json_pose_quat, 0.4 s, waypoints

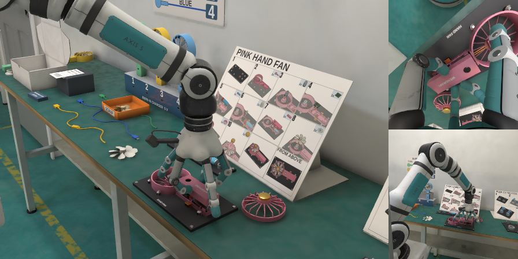R 544 -265 46, 0 -1 -100, 100 6 0, 34, tips 0 -26 133, 99 -32 140, 11 22 132, -11 22 132, -100 -32 140. Base. Camera 83 -938 545, 51 76 -40, 83 -56 0
{"arm": {"position": [0.544, -0.265, 0.046], "rotation": [0.003, 0.686, 0.727, -0.002], "gripper": 0.034, "thumb": [0.000, -0.026, 0.133], "index": [0.099, -0.032, 0.140], "middle": [0.011, 0.022, 0.132], "ring": [-0.011, 0.022, 0.132], "little": [-0.100, -0.032, 0.140]}, "base": [0.000, 0.000, 0.000]}

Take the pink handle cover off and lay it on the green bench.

{"arm": {"position": [0.545, -0.331, 0.062], "rotation": [0.003, 0.687, 0.727, -0.001], "gripper": 0.019, "thumb": [0.000, -0.007, 0.118], "index": [0.093, -0.030, 0.144], "middle": [0.007, 0.004, 0.121], "ring": [-0.007, 0.004, 0.120]}}
